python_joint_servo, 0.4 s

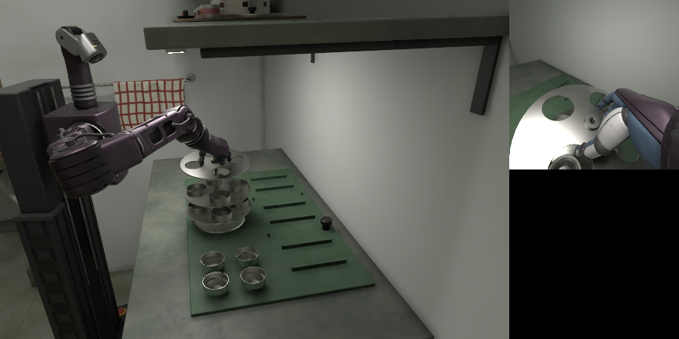R joints 114 66 -99 132 88 -52 64, 415 -98 1056, -12 41 -90, 96 27 0, 43, tips 12 2 105, 12 77 106, 6 38 53, -9 35 47, -18 35 43. Torso joints 623. Base. Camera 499 -1017 1424, 3 92 -39, 100 -4 -3
arm.servo_j([1.986, 1.144, -1.733, 2.297, 1.534, -0.911, 1.116])
arm.gripper.move(0.043)
arm.move_thumb(0.012, 0.002, 0.105)
arm.move_index(0.012, 0.077, 0.106)
arm.move_middle(0.006, 0.038, 0.053)
arm.move_ring(-0.009, 0.035, 0.047)
arm.move_little(-0.018, 0.035, 0.043)
torso.move(0.623)
base.move(0.000, 0.000, 0.000)

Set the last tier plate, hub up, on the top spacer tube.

arm.servo_j([1.975, 1.126, -1.746, 2.319, 1.455, -0.929, 1.162])
arm.gripper.move(0.028)
arm.move_thumb(0.013, 0.013, 0.105)
arm.move_index(0.013, 0.066, 0.106)
